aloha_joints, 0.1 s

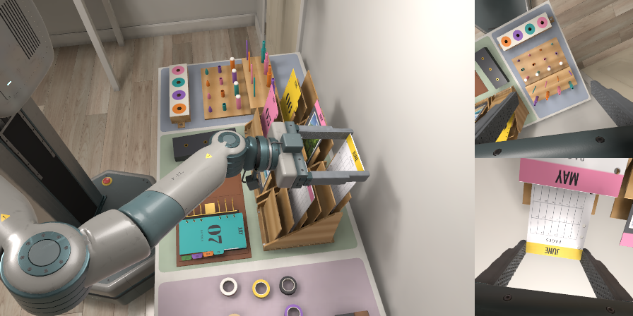R joints 80 32 -99 93 -6 -45 97, 869 -84 305, 94 29 -21, -29 96 0, 94. L joints 116 68 -96 111 -74 104 -136, 503 420 420, 0 0 -100, 0 100 0, 128. Torso joints 776. Camera 745 -536 909, -14 55 -82, 98 18 -5
[2.025, 1.184, -1.668, 1.935, -1.294, 1.809, -2.366, 1.00, 1.403, 0.550, -1.720, 1.621, -0.099, -0.783, 1.687, 0.74, 0.776]

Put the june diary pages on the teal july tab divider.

[2.021, 1.187, -1.669, 1.939, -1.297, 1.805, -2.365, 1.00, 1.536, 0.548, -1.745, 1.637, 0.062, -0.781, 1.628, 0.71, 0.779]
